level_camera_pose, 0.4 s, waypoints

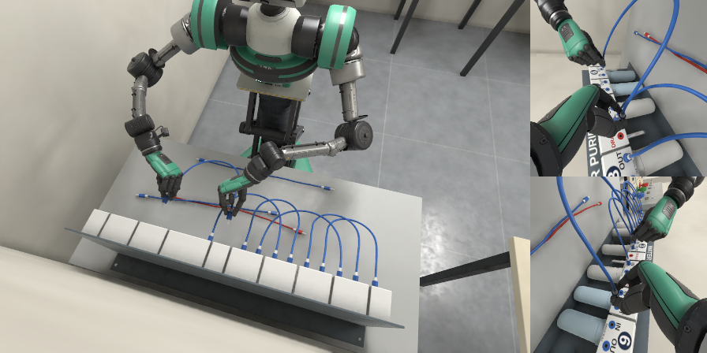R -323 801 348, -24 70 -68, 94 -1 -34, 2, tips 16 35 124, 15 60 126, 7 45 63, -10 43 56, -22 42 51. L -123 803 292, -14 71 -69, 98 0 -20, 2, tips 16 -36 124, 16 -60 126, 7 -45 63, -10 -43 55, -22 -42 51. Base. Camera 1022, -2 89 45, 100 2 0
R419700337476570432594499466002t500500500i500500500m500500500r500500500l500500500 L469701323486571431598500480002t500500500i500500500m500500500r500500500l500500500 B500500500

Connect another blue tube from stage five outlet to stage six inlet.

R406703332481570432596499472000t501514495i502486496 L451703320481571432596500474000t502472487i504528487l501500500
